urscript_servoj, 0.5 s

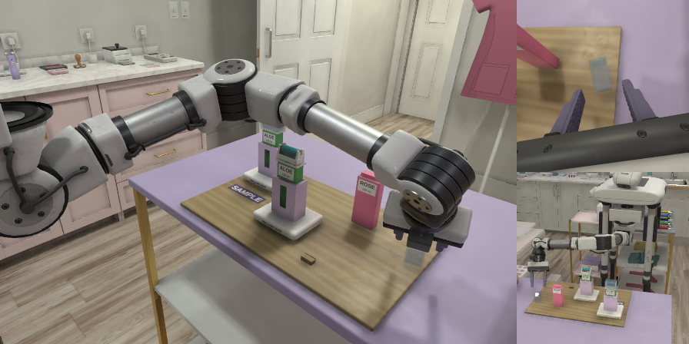R joints 2 105 98 93 110 96 -113, 731 -365 79, 59 19 -79, 32 -95 0, 53. Torso joints 577. Camera 188 -542 453, 61 65 -45, 73 -68 1
servoj([0.0404, 1.8386, 1.7080, 1.6277, 1.9262, 1.6817, -1.9640])
rq_move(131)
set_torso([0.577])

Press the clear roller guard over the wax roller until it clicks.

servoj([0.0317, 1.8082, 1.7407, 1.5978, 1.9566, 1.6503, -1.9608])
